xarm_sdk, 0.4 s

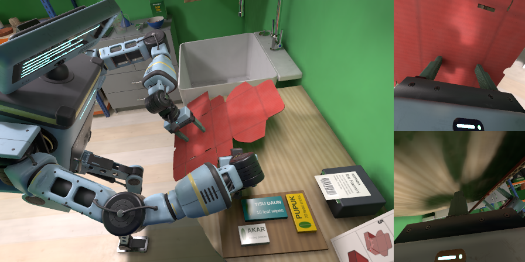R 651 -152 839, -9 71 -70, -100 -5 7, 0. L 517 12 821, 51 -1 -86, -86 1 -51, 79. Base. Camera 597 -631 1460, -7 72 -69, 99 -3 -14
right.set_servo_cartesian([650.6, -152.4, 838.6, 174.0, 45.5, -91.3])
right.set_gripper_position(0)
left.set_servo_cartesian([517.5, 12.2, 821.1, -149.6, -0.5, -90.9])
left.set_gripper_position(608)
base.move(0.0, 0.0, 0.0)

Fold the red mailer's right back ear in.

right.set_servo_cartesian([625.5, -149.0, 878.2, 187.3, 45.0, -83.8])
left.set_servo_cartesian([517.6, 12.0, 808.6, -150.2, -0.8, -90.9])
left.set_gripper_position(615)
